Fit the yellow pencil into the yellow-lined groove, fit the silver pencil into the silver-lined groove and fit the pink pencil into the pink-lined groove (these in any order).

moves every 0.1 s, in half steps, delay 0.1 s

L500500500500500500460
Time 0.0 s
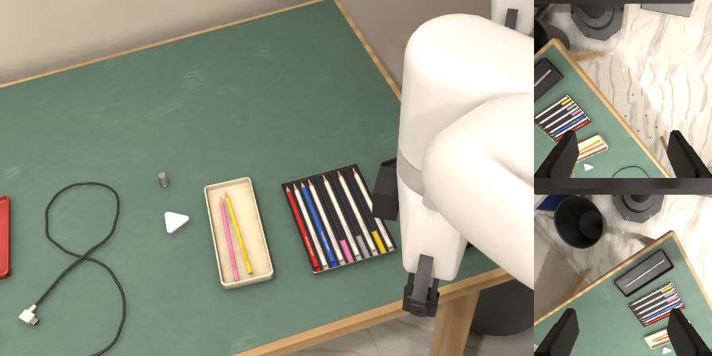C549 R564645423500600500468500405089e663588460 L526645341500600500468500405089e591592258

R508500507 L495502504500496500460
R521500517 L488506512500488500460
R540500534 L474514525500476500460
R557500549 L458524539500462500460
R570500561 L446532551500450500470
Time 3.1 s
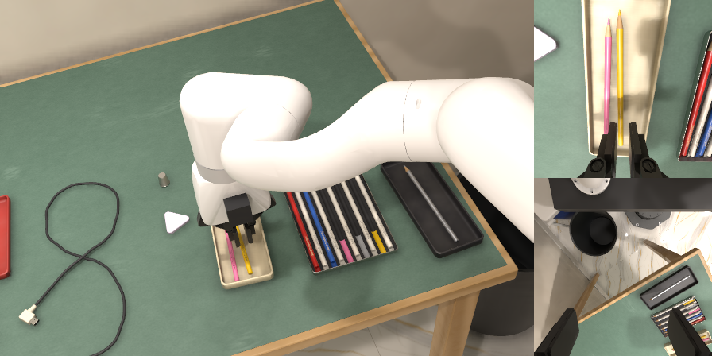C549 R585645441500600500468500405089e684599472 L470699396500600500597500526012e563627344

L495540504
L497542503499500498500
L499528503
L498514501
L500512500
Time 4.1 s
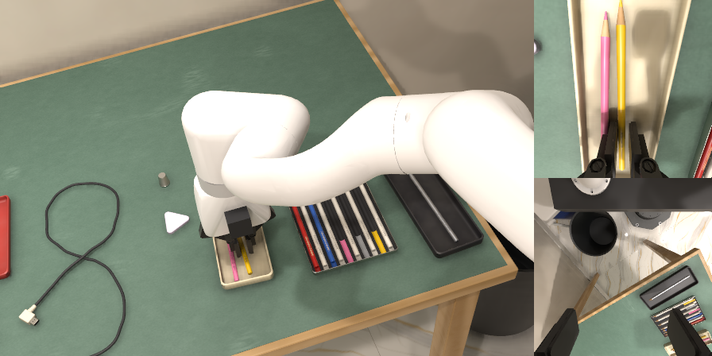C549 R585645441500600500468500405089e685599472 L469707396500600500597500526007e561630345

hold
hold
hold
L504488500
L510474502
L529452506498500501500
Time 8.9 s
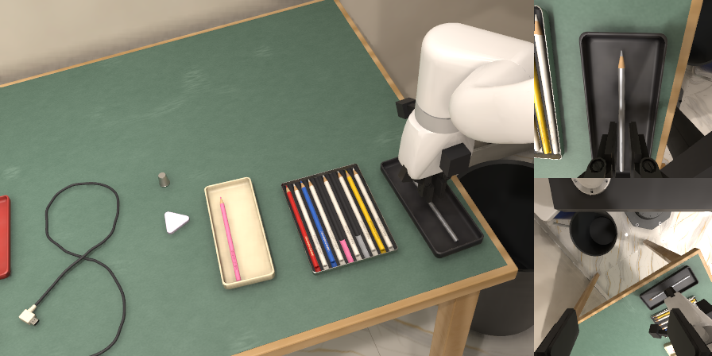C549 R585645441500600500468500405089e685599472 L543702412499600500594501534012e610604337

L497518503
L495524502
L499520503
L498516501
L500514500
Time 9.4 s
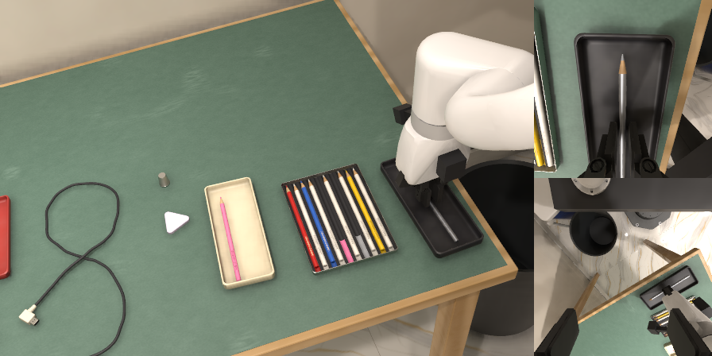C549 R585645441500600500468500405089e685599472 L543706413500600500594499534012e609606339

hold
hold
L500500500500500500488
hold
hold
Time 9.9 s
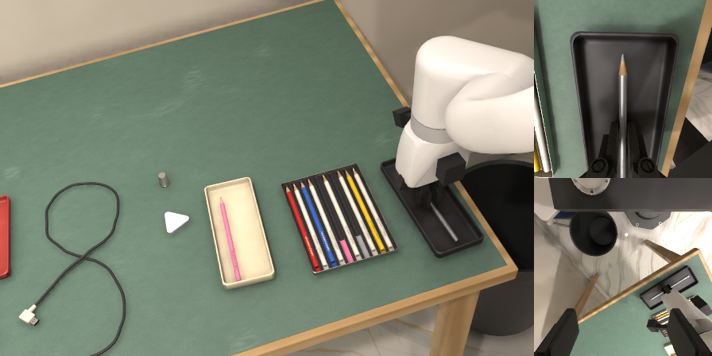C549 R585645441500600500468500405089e684599472 L543707413500600500594499534006e608606339

hold
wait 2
L497490499
L492478497
L474460496503502501500e494492492
L454454495504504500500
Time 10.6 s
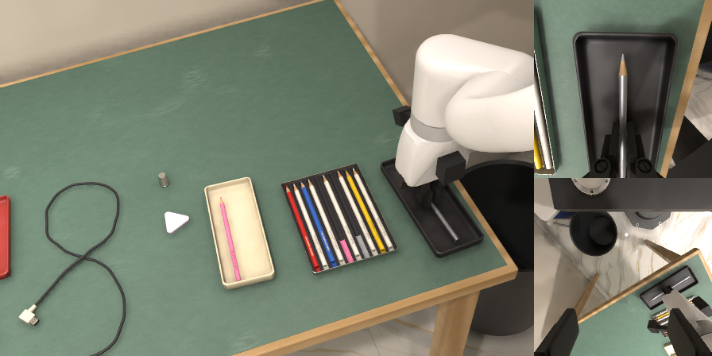C549 R585645441500600500468500405089e684599472 L542704413500600501594500534006e608605338

L431458494507506501500
L414468491508506503500
L407484490508508503500
L406494492510508502500e457514516
L412508490510506502500
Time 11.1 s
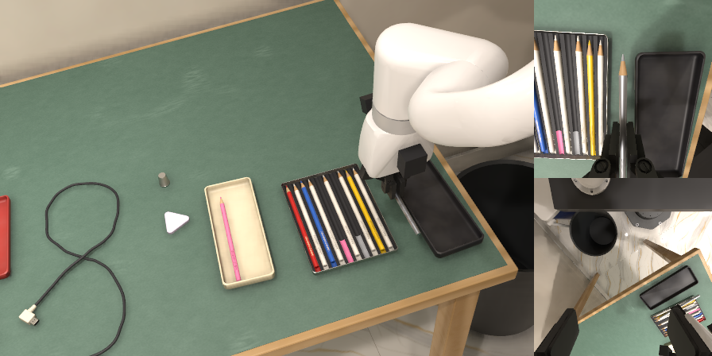C549 R585645441500600500468500405089e685599472 L524696411499600506596499528006e599605339

L425518490508506503500
L452522496506504504500
L473522499
L491514500503502501500
L497506499
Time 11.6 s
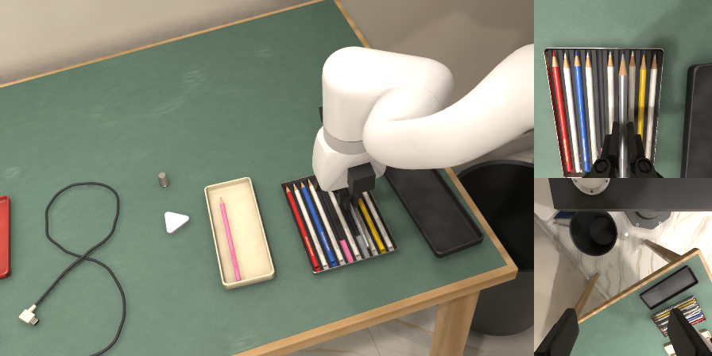C549 R585645441500600500468500405089e685599472 L511701410498599511597499525006e593609342

hold
hold
hold
L501506502
L502510504501500502500
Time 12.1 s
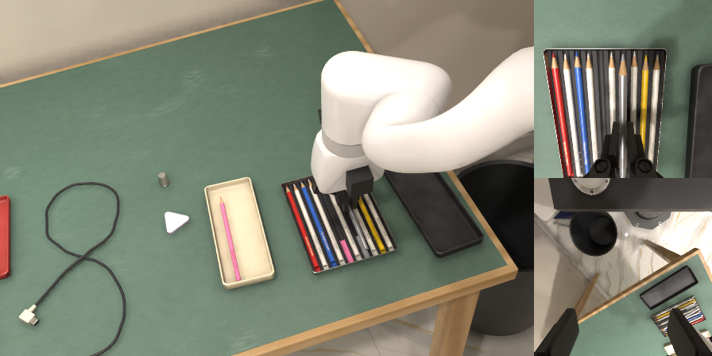C549 R585645441500600500468500405089e684599472 L511701410498599512597499525006e593609342

L502516504
L501516502
L500514500
L499510498500500500510
L499504498500500500506
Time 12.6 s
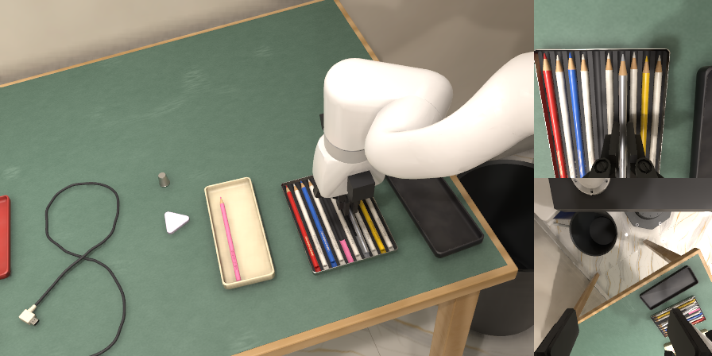C549 R585645441500600500468500405089e684599472 L511704410497599512597500525006e593609343

hold
L500500500
hold
hold
hold
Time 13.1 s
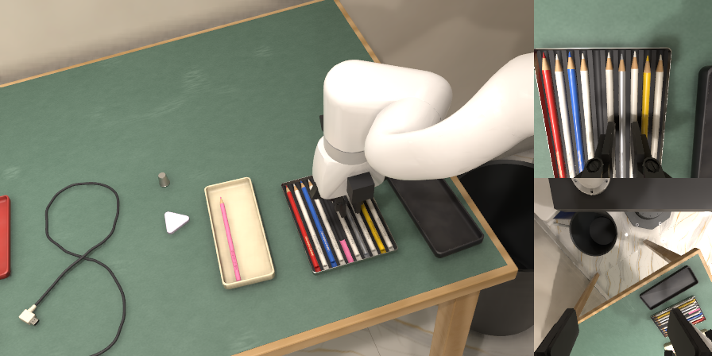C549 R585645441500600500468500405089e685599472 L511705410497599512597500525013e593610343

hold
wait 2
L496488500
L486476498
L461462491498500501500
L438460484496502500500e468512506
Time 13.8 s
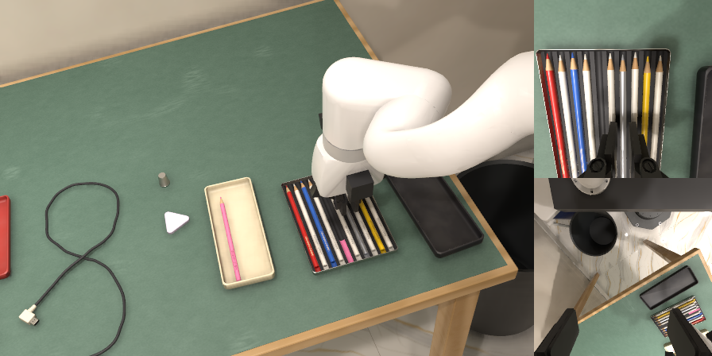C549 R585645441500600500468500405089e684599472 L508701410497599512597500524012e592609342

L414464480495502498500e449526513
L402468479494502496500
L393478477492502497500
L390484476493504499500
L393496477493504499500
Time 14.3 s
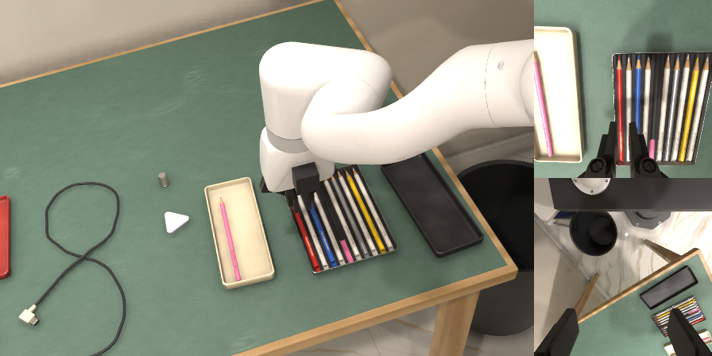C549 R585645441500600500468500405089e685599472 L485694405498600506597500522012e575618345

L392506475495504498500
L404522478495502498500
L424536482495502498500
L455536492
L477530497498502501500
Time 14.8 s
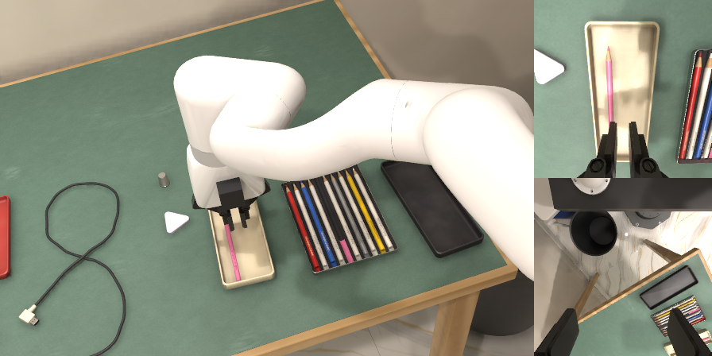C549 R585645441500600500468500405089e685599472 L464699400500600500598500520012e554635342

L494516501
hold
L499502498500500500500
hold
hold
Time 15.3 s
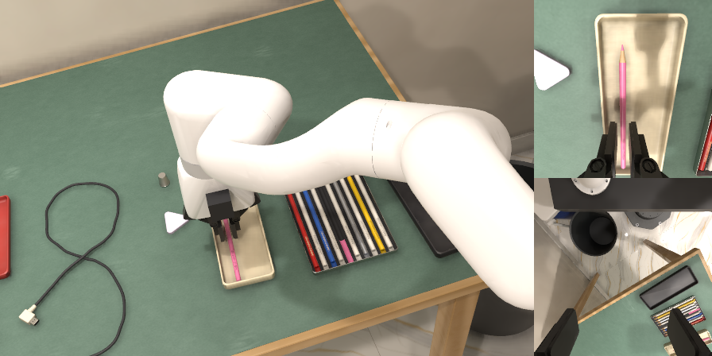C549 R585645441500600500468500405089e684599472 L463701400500600500598500520012e553637342

hold
L500510500
L501518502
L503524503499498498500
L503522501
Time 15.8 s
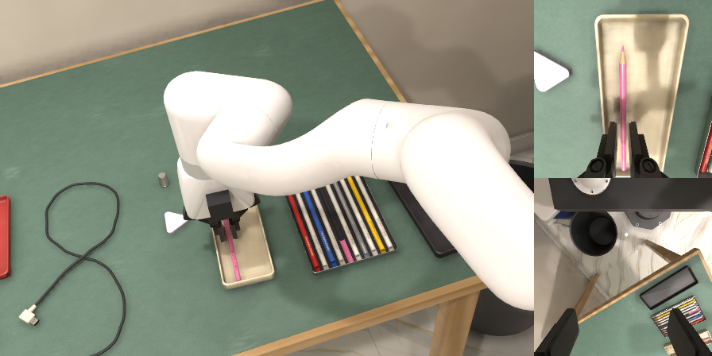C549 R585645441500600500468500405089e684599472 L464704400500600500598500520012e553638342

L498514501
L499512498
L500508500
L501502502
hold
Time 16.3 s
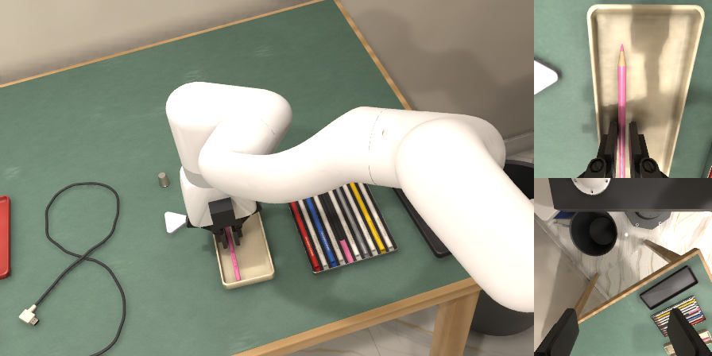C549 R585645441500600500468500405089e685599472 L464707400500600500598500521012e553638342

L500500500500500500487
hold
hold
hold
hold
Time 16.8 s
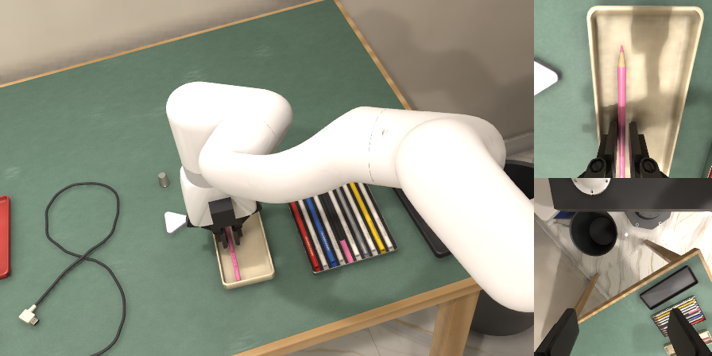C549 R585645441500600500468500405089e684599472 L464706401500600500598500521012e553638342

hold
hold
hold
hold
hold
L503488501
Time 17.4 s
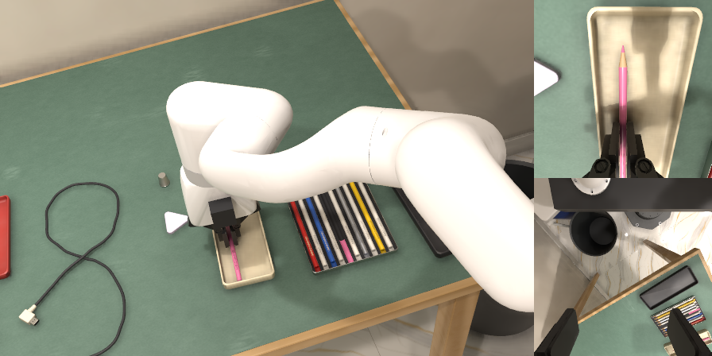C549 R585645441500600500468500405089e684599472 L464706401500600500598500521006e553638342

L512474501
L535456508498500501500e535466515
L561450514493498499500
L591456520490498498500
L608464519490496498500
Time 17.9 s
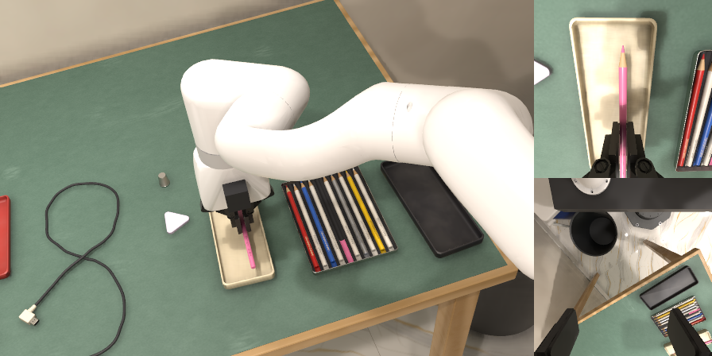C549 R585645441500600500468500405089e684599472 L476697403501600496598500522006e562630345

L619482520489496496500
L621494524488496497500
L610510520488498497500e575476514
L593520517490498498500
L564526510492498497500
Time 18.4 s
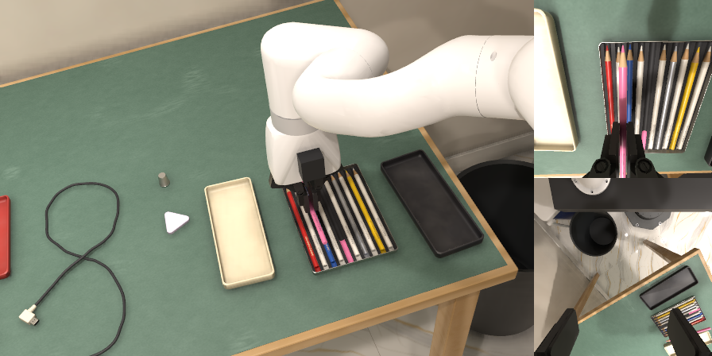C549 R585645441500600500468500405089e684599472 L502698408503599489597500524006e582620348

L533526505
L512516501
hold
hold
hold
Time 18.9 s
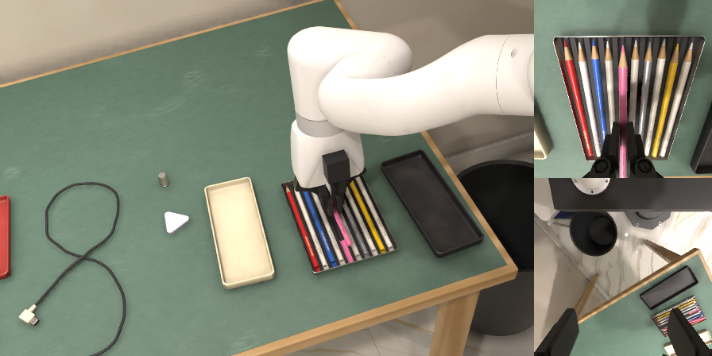C549 R585645441500600500468500405089e685599472 L505700408504599487597500524006e584620349

hold
L498508501
L498516501501498502500
L500520500
L502518499
L500512500
L500510500500500500510
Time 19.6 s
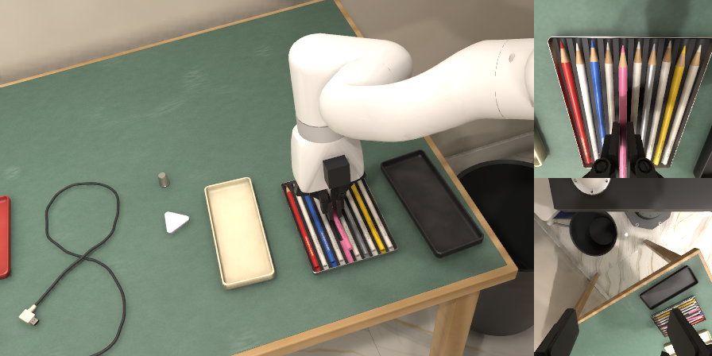C549 R585645441500600500468500405089e684599472 L505704408503599488597500525006e584621350

L500506500500500500506
hold
hold
hold
hold
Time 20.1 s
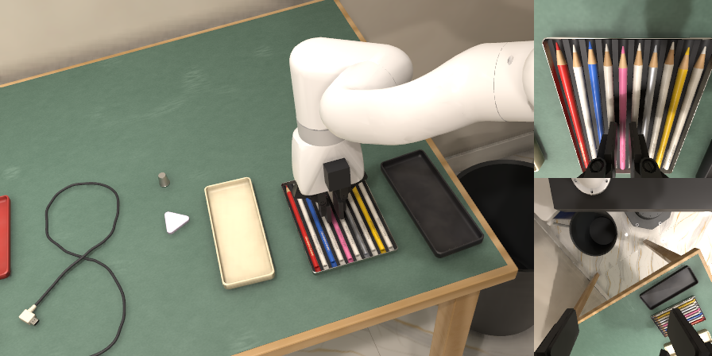C549 R585645441500600500468500405089e684599472 L505705408503599488597500525013e584621350

L500482500
L502460499502500499540
L504428500507500501540
L508410498511500504540e523454474
L516400497512500503540e531448466
L520400495512500503540e529448463
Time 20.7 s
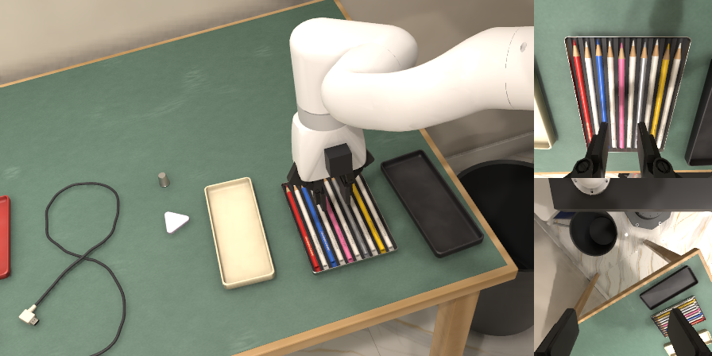C549 R585645441500600500468500405089e684599472 L506691408501600493597500525050e588613345

L516420493510500502529e524456465
L514444496507500501500
L511472499504500500500
hold
hold
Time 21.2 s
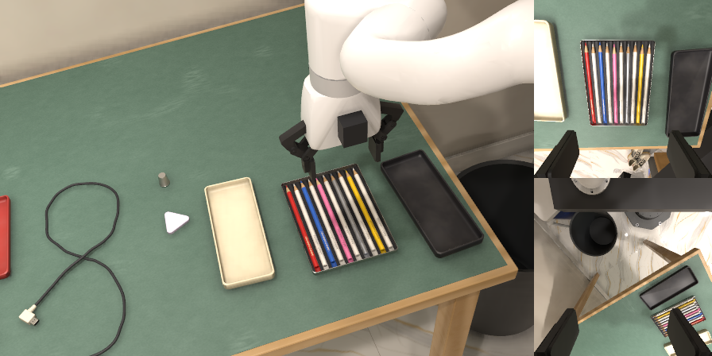C549 R585645441500600500468500405089e684599472 L509676407500600500597500526088e591606339

hold
hold
hold
hold
hold
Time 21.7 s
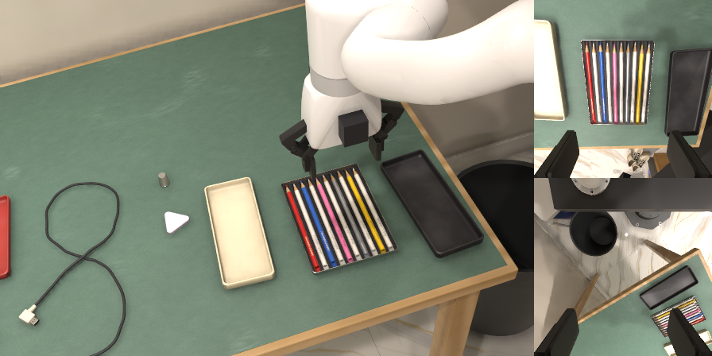C549 R585645441500600500468500405089e684599472 L509676407500600500597500525088e591606339

hold
hold
hold
hold
hold
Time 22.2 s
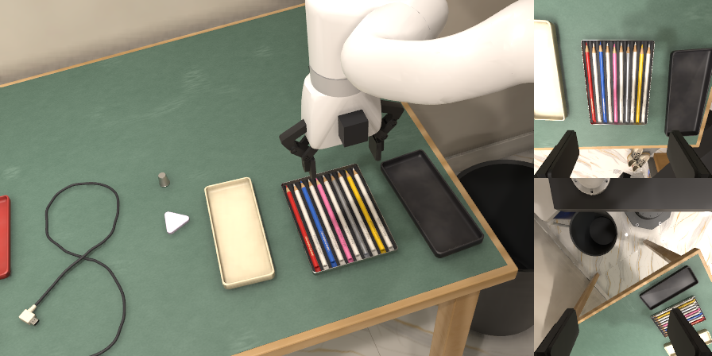C549 R585645441500600500468500405089e684599472 L509676407500600500597500525088e591606339

done
